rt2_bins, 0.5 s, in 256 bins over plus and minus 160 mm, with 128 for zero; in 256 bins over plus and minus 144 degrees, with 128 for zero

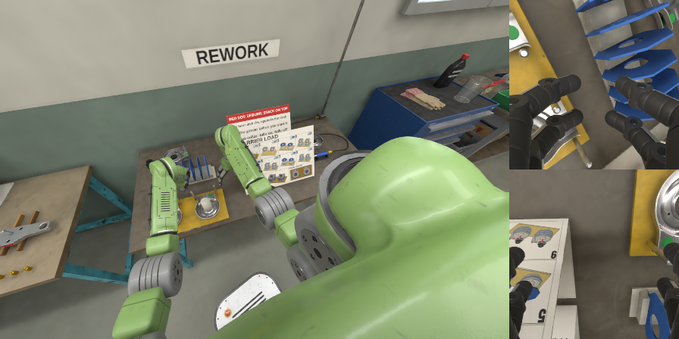R 542 -239 166, -1 1 -100, 29 96 1, 126, tips 18 -71 147, 18 71 147, -18 71 147, -18 -71 147. L 662 -32 167, 44 -14 -89, 67 -61 43, 30, tips 18 26 146, 18 -20 147, -18 -18 146, -18 19 146. Base. Camera 95 -44 855, 49 -35 -80, -57 -82 0

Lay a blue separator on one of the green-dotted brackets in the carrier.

0 128 128 128 128 128 128 2 128 128 128 128 128 128 128 128 128 128 128 128 146 87 119 148 120 96 230 128 124 127 128 136 126 128 135 126 128 124 127 128 128 128
